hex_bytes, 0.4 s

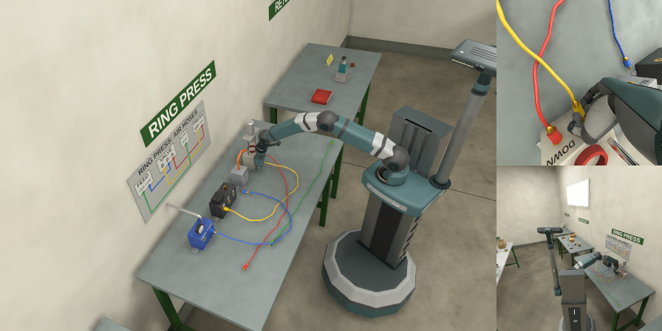R -38 1428 1506, -13 71 69, -28 64 -71, 3, tips 19 34 106, 18 59 107, 6 45 62. Base. Camera 1473, -5 70 72, 100 7 0

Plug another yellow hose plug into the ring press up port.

7E97FA8007FC8157EAFFF8068347E78037D77E1800800800800800800
